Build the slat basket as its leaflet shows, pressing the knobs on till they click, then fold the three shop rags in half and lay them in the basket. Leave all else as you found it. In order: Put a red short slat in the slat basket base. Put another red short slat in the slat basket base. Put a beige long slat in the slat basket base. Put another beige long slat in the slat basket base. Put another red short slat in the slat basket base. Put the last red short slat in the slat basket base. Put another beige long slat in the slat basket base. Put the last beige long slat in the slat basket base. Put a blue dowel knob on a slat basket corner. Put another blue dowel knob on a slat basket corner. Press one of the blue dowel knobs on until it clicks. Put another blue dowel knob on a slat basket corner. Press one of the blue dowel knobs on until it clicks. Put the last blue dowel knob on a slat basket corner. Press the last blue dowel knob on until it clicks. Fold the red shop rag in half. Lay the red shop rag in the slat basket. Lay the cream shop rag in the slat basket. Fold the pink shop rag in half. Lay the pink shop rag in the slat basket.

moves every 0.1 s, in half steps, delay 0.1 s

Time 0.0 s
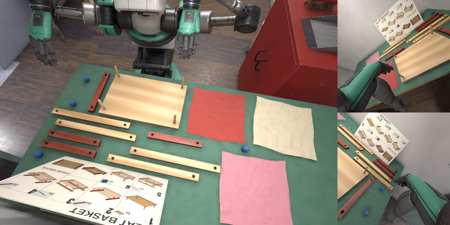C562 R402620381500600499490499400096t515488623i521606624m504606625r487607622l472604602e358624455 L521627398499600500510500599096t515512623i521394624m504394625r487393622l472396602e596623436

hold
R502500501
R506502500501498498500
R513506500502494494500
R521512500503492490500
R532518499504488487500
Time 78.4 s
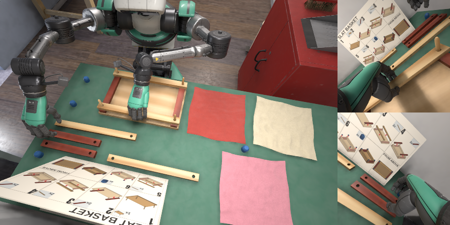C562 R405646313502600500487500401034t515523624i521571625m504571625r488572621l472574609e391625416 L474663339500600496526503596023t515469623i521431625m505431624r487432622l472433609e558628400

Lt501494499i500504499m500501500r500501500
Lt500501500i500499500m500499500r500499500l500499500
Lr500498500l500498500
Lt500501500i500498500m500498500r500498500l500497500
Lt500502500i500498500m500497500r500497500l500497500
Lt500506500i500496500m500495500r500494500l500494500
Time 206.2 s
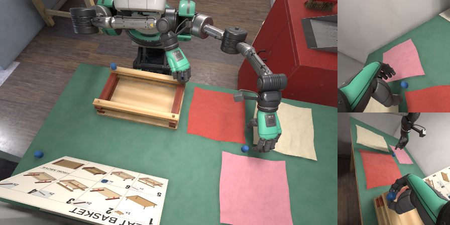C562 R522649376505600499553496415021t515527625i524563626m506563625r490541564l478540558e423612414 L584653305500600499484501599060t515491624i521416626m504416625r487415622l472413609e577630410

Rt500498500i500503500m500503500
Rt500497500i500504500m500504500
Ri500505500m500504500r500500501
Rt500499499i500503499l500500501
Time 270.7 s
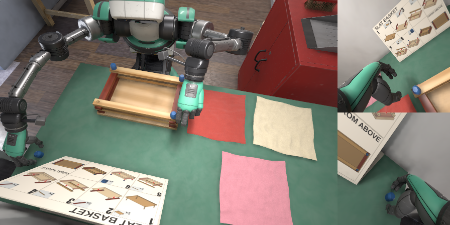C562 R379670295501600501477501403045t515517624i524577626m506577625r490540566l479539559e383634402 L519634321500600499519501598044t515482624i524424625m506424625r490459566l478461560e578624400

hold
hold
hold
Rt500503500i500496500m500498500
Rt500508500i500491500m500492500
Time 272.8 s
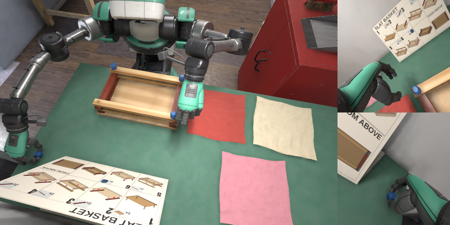C562 R379671295501600501477501403019t515529624i524563626m506563625r490540558l479540553e383635402 L519634321499600499519501598044t515482624i524424625m506424625r490459566l478461560e578624400

R501480502
R503474505
R506464508i499494498r500502499l500501499
R509458511
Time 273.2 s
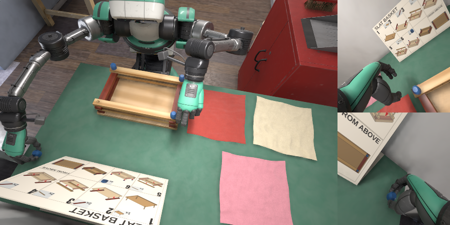C562 R379668295501600501477501403019t514530624i524563626m506563625r490541557l479541552e383634402 L519634321500600499519501598044t515482624i524424625m506424625r490459566l478461560e578624400

R517456520e489470515
R523456526e482470524
R531456535e475476528
R538460539
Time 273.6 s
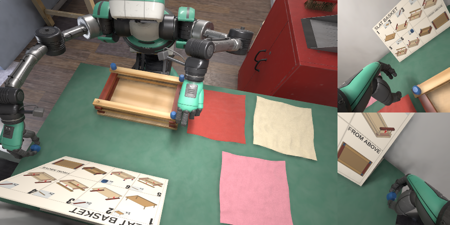C562 R382659299501600501477501403019t514529624i524563625m506563625r490542556l478542551e381628405 L519634321499600499519501598044t515482624i524424625m506424625r490459566l478461560e579623400

R542462542
R543458543
R545458545
R545460545
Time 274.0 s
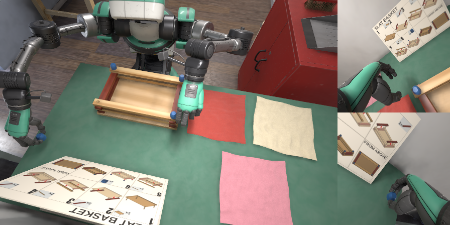C562 R391651308500600500477501403019t514529624i524563625m506563625r490542556l478542551e376625411 L519634321499600499519501598044t515482624i524424625m506424625r490459566l478461560e578624400

R545466543
R547472544
R549478544e492482519
R553486546
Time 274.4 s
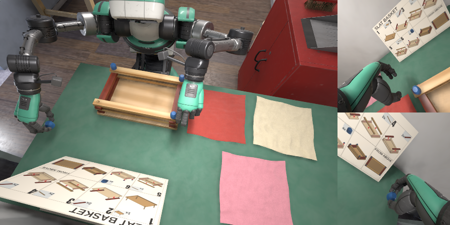C562 R400644317500600501477501403019t514529624i524563625m506563625r490542556l478542551e373622415 L519634321499600499519501598044t515482624i524424625m506424625r490459566l478461560e579624400

R555492546
R557496547501498498500
R557498547
R557498547502496501500
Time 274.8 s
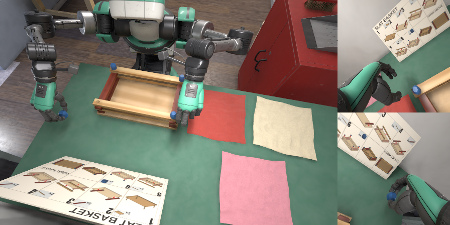C562 R412642327501600500477501403019t514529624i524563625m506563625r490542556l478542551e371620418 L519634321499600499519501598044t515482624i524424625m506424625r490459566l478461560e579624400

R557498545
R557498545e505484506
R555498544
R552500543501498498500
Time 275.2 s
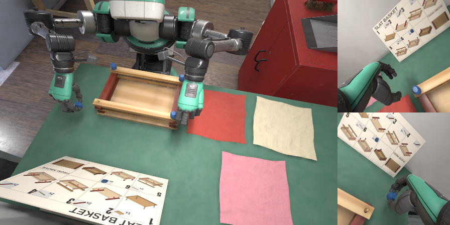C562 R423642336500600501479501402019t514529624i524563625m506563625r490542556l478542551e371618419 L519634321499600499519501598044t515482624i524424625m506424625r490459566l478461560e578624400

R544504534
R534508527
R522510517
R512510510
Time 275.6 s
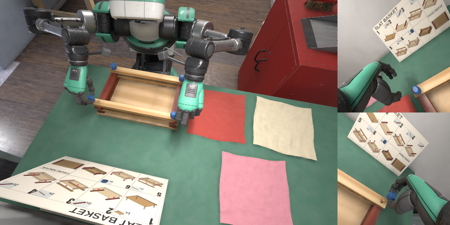C562 R433643344501600501480501402019t514529624i524563625m506563625r490542556l478542551e372616420 L519634321500600499519501598044t515482624i524424625m506424625r490459566l478461560e578624400

R505508506t502510497m501496499r499501499
R501506502
hold
hold
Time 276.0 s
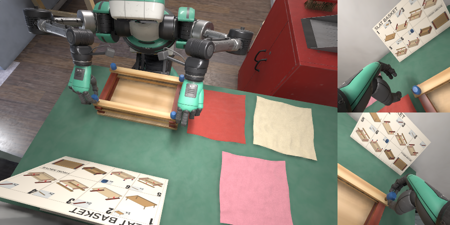C562 R434645345501600501480501402019t515529624i524563625m507564625r490543556l478542551e372617419 L519634321500600499519501598044t515482624i524424625m506424625r490459566l478461560e578624400

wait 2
R501500502
R501502504
R501504504
R501504504
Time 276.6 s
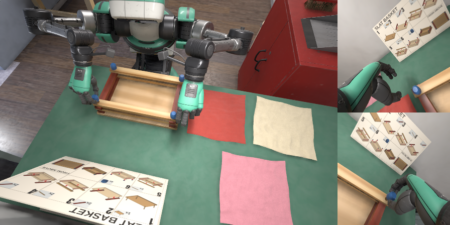C562 R434645346501600501480502402019t515529624i524563625m507564625r490543556l478542551e372617419 L519634321499600499519501598044t515482624i524424625m506424625r490459566l478461560e579624400

hold
R501500502
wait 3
R500502500
hold
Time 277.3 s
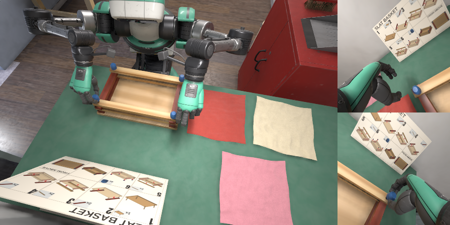C562 R434646346501600501480502402019t515529624i524563625m507564625r490543556l478542551e372617420 L519634321499600499519501598044t515482624i524424625m506424625r490459566l478461560e579624400

R500504500
R499506502
R499508502
R500506500
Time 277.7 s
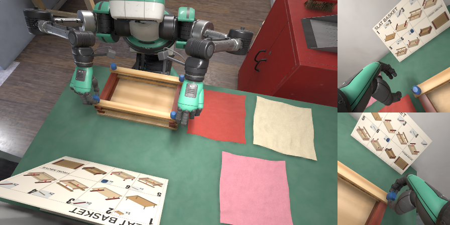C562 R434647346501600501480502402019t515529624i524563625m507564625r490543556l478542551e371617419 L519634321499600499519501598044t515482624i524424625m506424625r490459566l478461560e579624400

R500506500
R502506501
R499506502
R500506500
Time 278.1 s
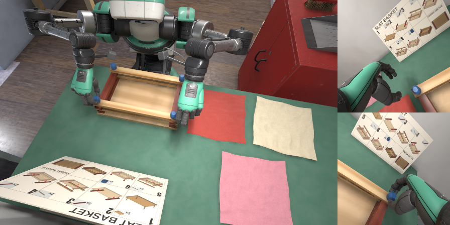C562 R435648346501600501480502402019t515529624i524563625m507564625r490543556l478542551e371618419 L519634321499600499519501598044t515482624i524424625m506424625r490459566l478461560e579624400

R500506500
hold
hold
R499500502
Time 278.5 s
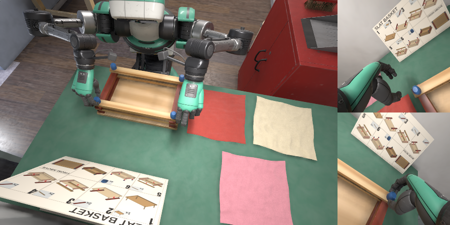C562 R435650346501600501480502402019t515529624i524563625m507563625r490543556l478542551e371619419 L519634321500600499519501598044t515482624i524424625m506424625r490459566l478461560e579624400

hold
hold
hold
R500502500
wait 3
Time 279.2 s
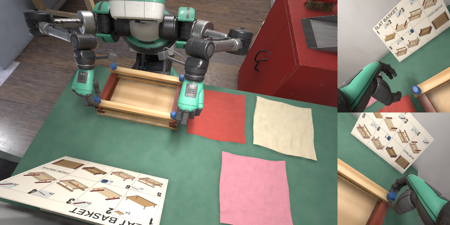C562 R434650346501600501480502402019t515529624i524563625m507564625r490543556l478542551e371619419 L519634321499600499519501598044t515482624i524424625m506424625r490459566l478461560e579624400

R500502500t501505499i500497499m500498499
Rt500501500i500500501m500499500
Rt500499500i500501500m500501500
Rt500498500i500502500m500502500
Rt500498500i500502499m500503500
Ri500502500
Ri500503500m500502500r500499502l500499501
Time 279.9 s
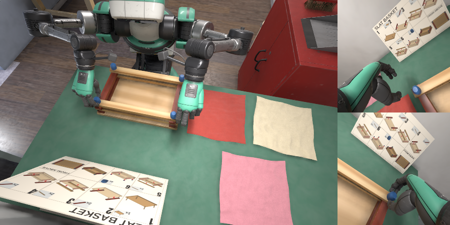C562 R434650346501600502480502402024t515527624i524565625m507566625r490543556l478542551e371619419 L519634321499600499519501598044t515482624i524424625m506424625r490459566l478461560e578624400

Rr500499504l501498503
Rt500498500i500503500m500502500r500498507l501498506
R501496502l500499503
R501490502r500500502l500500502
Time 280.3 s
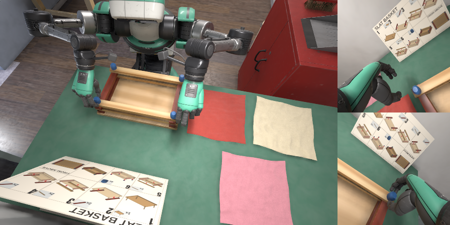C562 R434650346501600501480502402028t515526624i524568625m507568625r490541561l479540555e371619419 L519634321499600499519501598044t515482624i524424625m506424625r490459566l478461560e579624400

R499482502m499501500r500500502l500500502e503488505
R499476502498500501500r500499503
R499472502
R500474500r500500502l501500502
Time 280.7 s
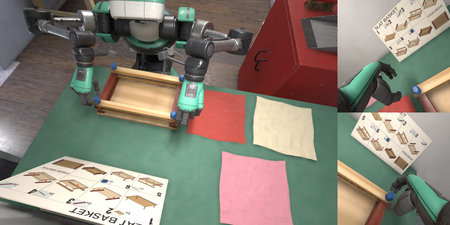C562 R435646346501600500480500402029t515525624i524569625m506569625r490540564l478539558e371617420 L519634321500600499519501598044t515482624i524424625m506424625r490459566l478461560e578624400

R500480500
R500488500
R499492502
hold
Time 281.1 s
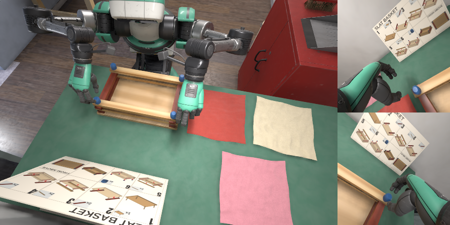C562 R434643346500600500480501402030t515525624i524569625m506569625r490540566l479539559e372616420 L519634321500600499519501598044t515482624i524424625m506424625r490459566l478461560e578624400

hold
R500500500
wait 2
R500500500
hold
R500500500
R500500500
hold
Rt500501501i500497500m500497500
Rt500504501i500495500m500495500
Ri500495500
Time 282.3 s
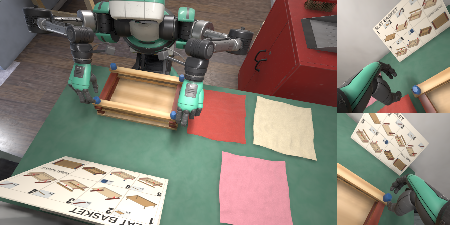C562 R434643346501600500480500402029t514525624i524569625m506569625r490540566l479539559e372616420 L519634321499600499519501598044t515482624i524424625m506424625r490459566l478461560e578624400

Rt500506500i500494500m500495500
Rt500506500i500494500m500495500
Rt500506500i500494500m500495500
Rt500506500i500494500m500495500
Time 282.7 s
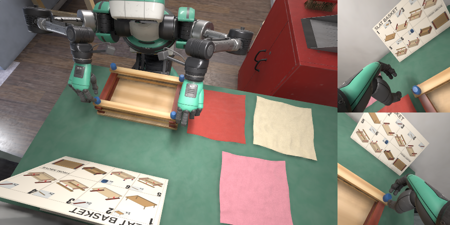C562 R434643346501600500480500402016t515531625i524561626m506562625r490540566l479539559e372616420 L519634321499600499519501598044t515482624i524424625m506424625r490459566l478461560e578624400

Rt500506500i500494500m500495500
Rt500506500i499494500m500495500
Rt500506500i499494500m500495500
Rt500505500m500495500
